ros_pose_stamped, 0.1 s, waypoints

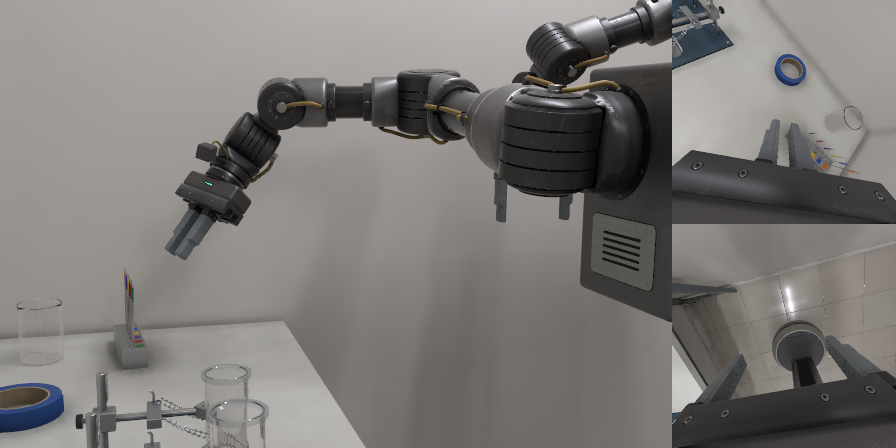R 495 46 1081, 0 0 -100, 0 -100 0, 110. L 471 654 1050, -27 58 -77, 79 59 18, 14. Camera -697 694 1258, 96 -24 -15, -24 -97 0
right_pose: {position: {x: 0.4946, y: 0.0455, z: 1.0811}, orientation: {x: 1.000, y: 0.000, z: 0.001, w: 0.000}}
right_gripper: {position: 0.1100}
left_pose: {position: {x: 0.4713, y: 0.6537, z: 1.0501}, orientation: {x: -0.392, y: -0.854, z: -0.224, w: 0.258}}
left_gripper: {position: 0.0137}

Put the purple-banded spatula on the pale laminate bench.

right_pose: {position: {x: 0.4945, y: 0.0454, z: 1.0812}, orientation: {x: 1.000, y: 0.000, z: 0.001, w: 0.000}}
left_pose: {position: {x: 0.5117, y: 0.6571, z: 1.0429}, orientation: {x: -0.449, y: -0.804, z: -0.261, w: 0.291}}
